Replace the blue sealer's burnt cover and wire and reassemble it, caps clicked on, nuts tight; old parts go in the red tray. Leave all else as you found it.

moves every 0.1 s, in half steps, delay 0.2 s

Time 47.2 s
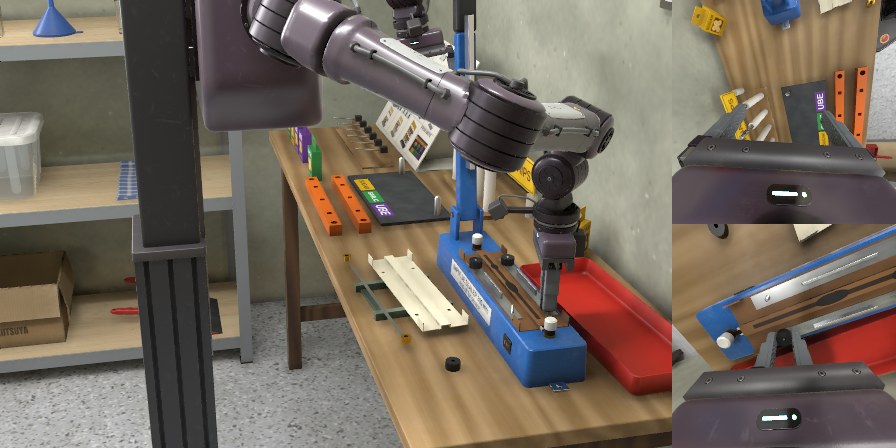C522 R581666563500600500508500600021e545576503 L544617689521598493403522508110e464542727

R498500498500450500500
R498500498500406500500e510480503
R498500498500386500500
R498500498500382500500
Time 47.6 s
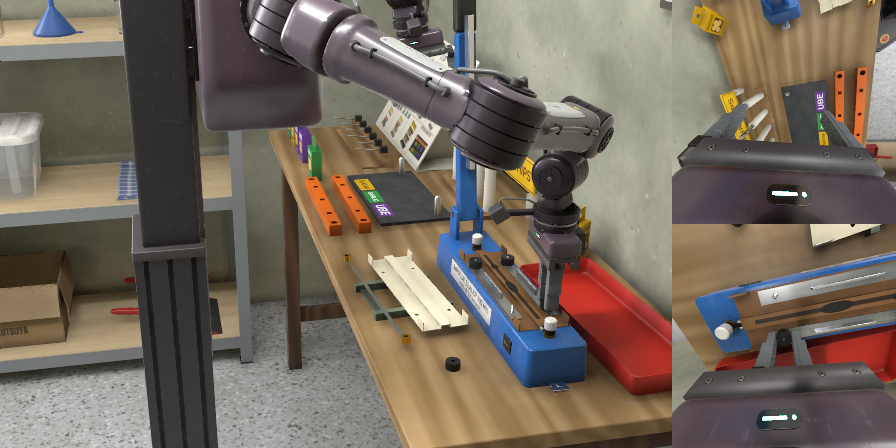C522 R581666563500600500471500596021e546574503 L544617689521598493403522508110e464542727

R498500498502384500500
R498500498502384500500
R498500498500382500500e509484507
R498500498500382500500
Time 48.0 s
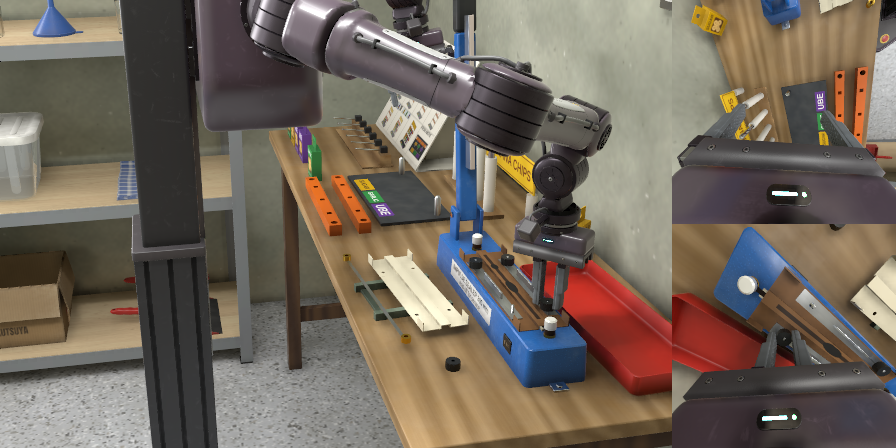C522 R581666563500600501403500526021e547570503 L544617689521598493403522508110e464542727

R498500498500384500500
R498500498500382500500e513478512
R498500498500382500500
R498500498500382500500
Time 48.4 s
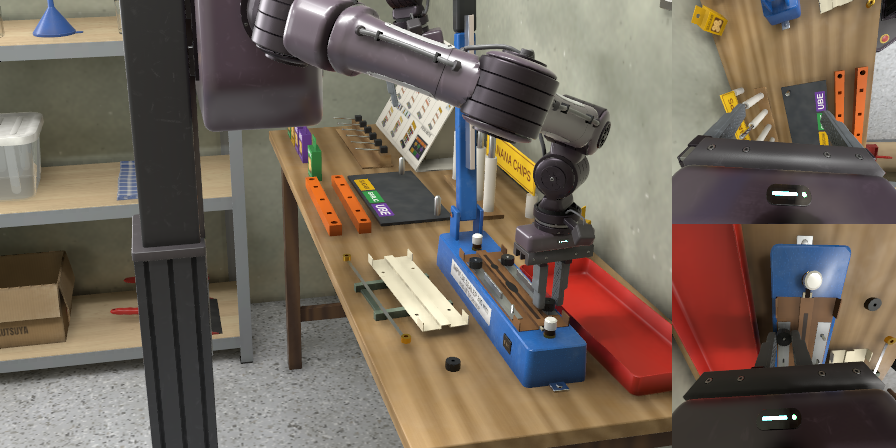C522 R581666563499600500413499450021e549566504 L544617689521598493403522508110e464542727

R498500498500384500500
R498500498500384500500
R498500498500382498500e511474511
R498500498500382498500
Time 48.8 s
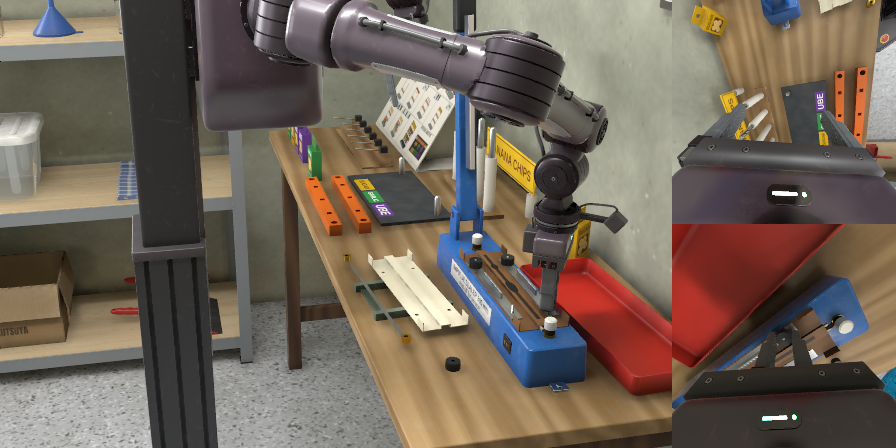C522 R581666563499600500485500401021e550562506 L544617689521598493403522508110e464542727

R498500498500384500500
R498500498500384500500
R498500498500382500500
R498500498500382500500
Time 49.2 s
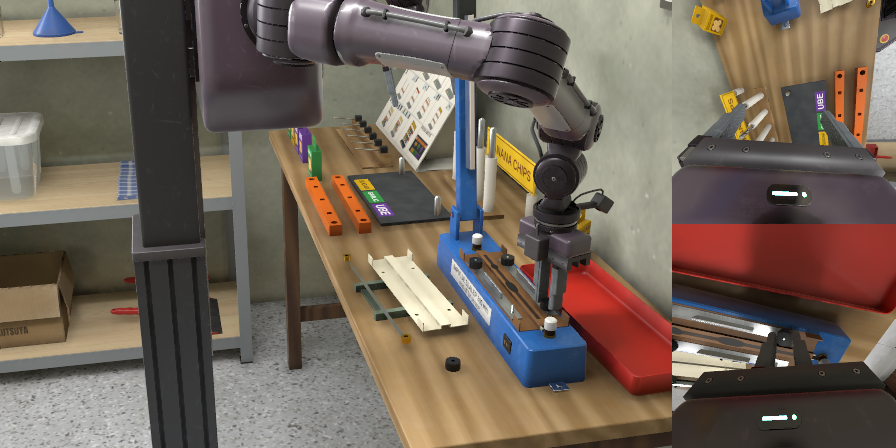C522 R581666563500600500568500427021e552557507 L544617689521598493403522508110e464542727

R498500498500382500500
R498500498500384500500e505488509 Le506494499
R498500498500384500500
R498500498500390500510
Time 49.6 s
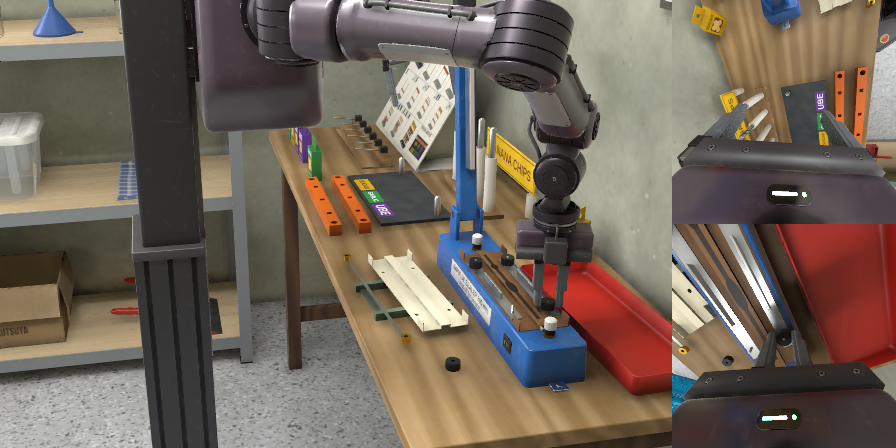C522 R581666563500600500600500508021e553553509 L544617689521598493403522508110e464542727

R498500498500432500506
R498500498500478500500
hold
hold
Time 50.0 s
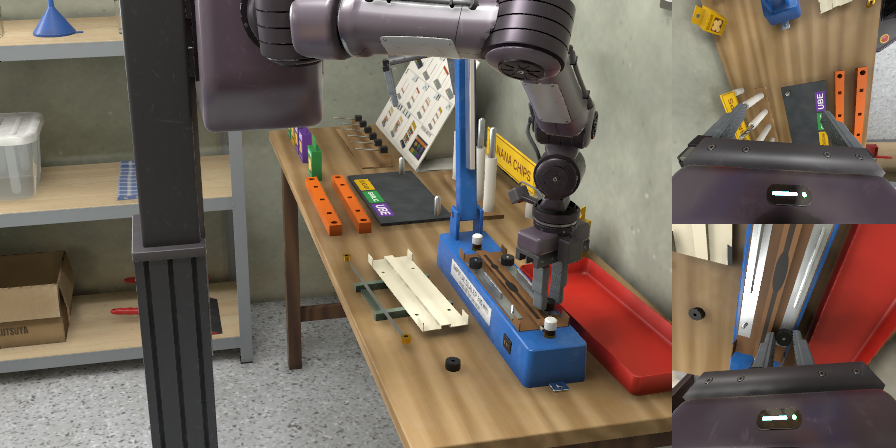C522 R581666563500600500582500557031e554551511 L544617689521598493403522508110e464542727

hold
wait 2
R498500500500550500500
R498500500500600500500
R498500498500616500500
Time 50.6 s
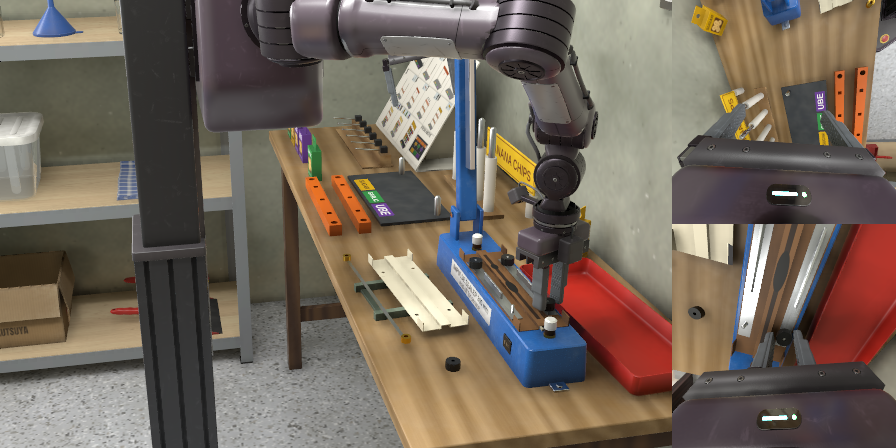C522 R581666563500600500585500552027e554552510 L544617689521598493403522508110e464542727

R499498496500616498500
R498498498500616498500
R498500500500618500500e498520500
R498500500500618500500
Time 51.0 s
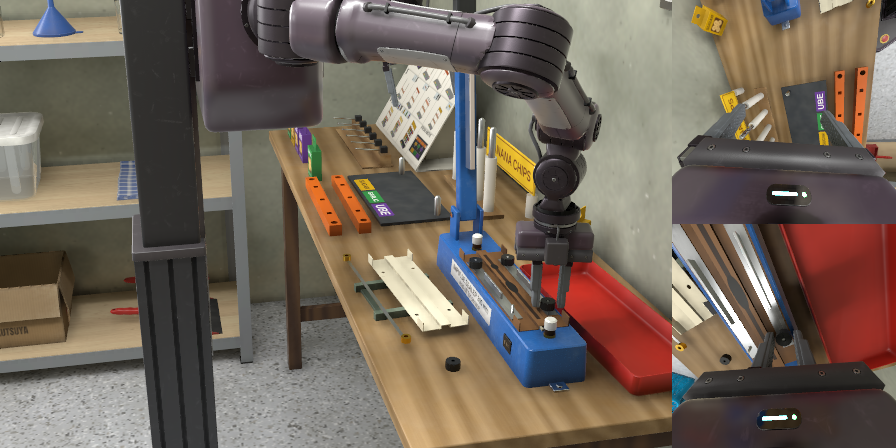C522 R581666563501600500595499468027e552558507 L544617689521598493403522508110e464542727

R498498500500616500500
R498500498500616500500
R498500498500618500500
R498498498500618500500e496514498
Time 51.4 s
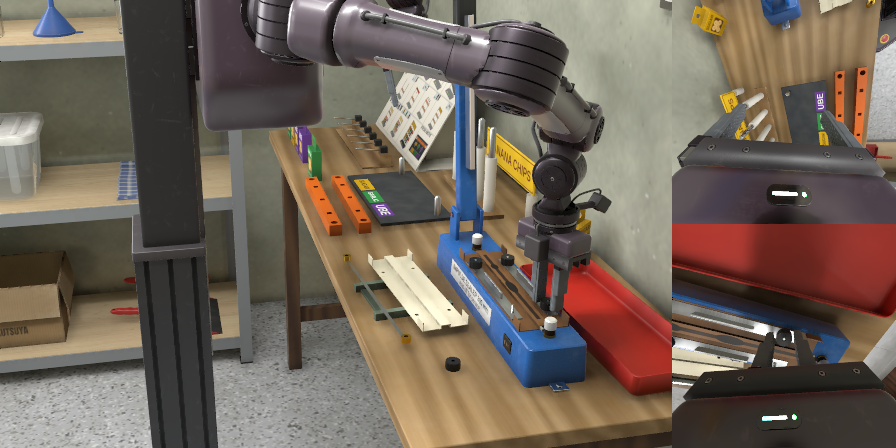C522 R581666563500600499534500406027e550562506 L544617689521598493403522508110e464542727

R498498500500616500500
R498498500500616500500
R498500498500618500500
R498500498500618500500
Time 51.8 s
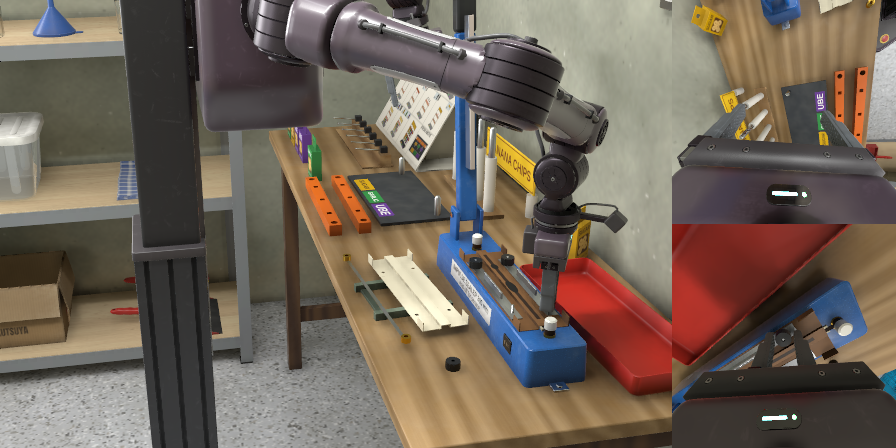C522 R581666563499600500438499422027e549566504 L544617689521598493403522508110e464542727

R498498500500616500500
R498498500500616500500e498512502
R498500498500616500500
R500498500500618500500
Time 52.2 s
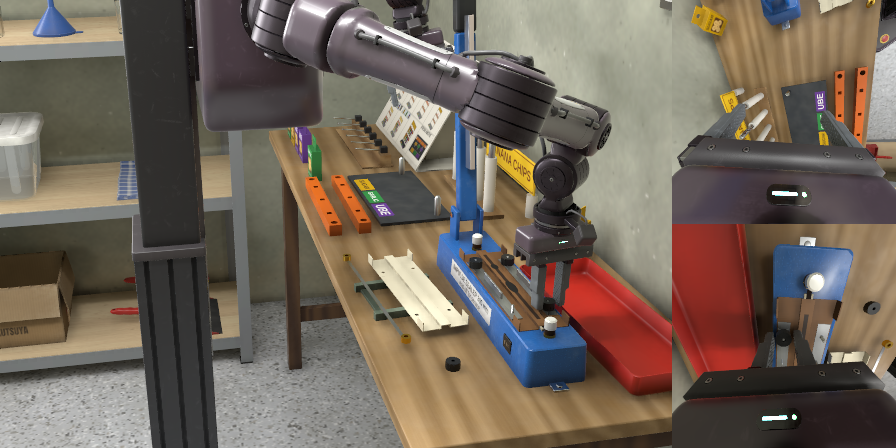C522 R581666563499600500401499488027e547570503 L544617689521598493403522508110e464542727

R498500500500618500500
R498500500500616500500
R498498498500616500500e500504502
R498498498500618500500e504494502
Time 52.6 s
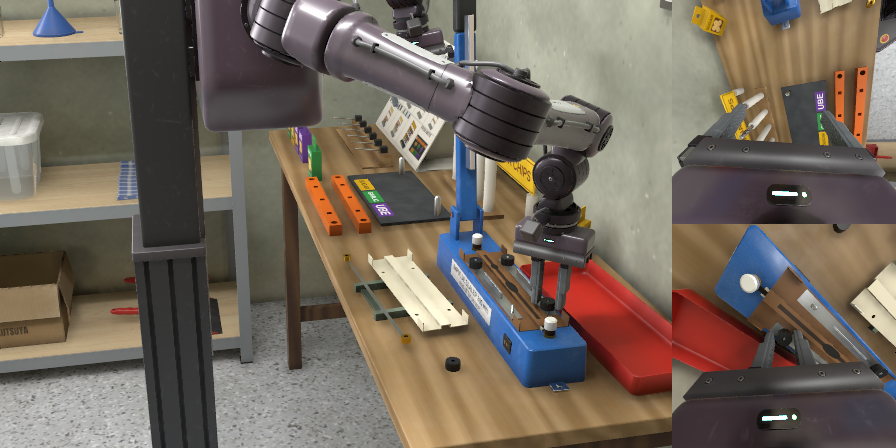C522 R581666563500600501437500578027e545575502 L544617689521598493403522508110e464542727

R498498500500610500473
R498500500500568500500
hold
hold
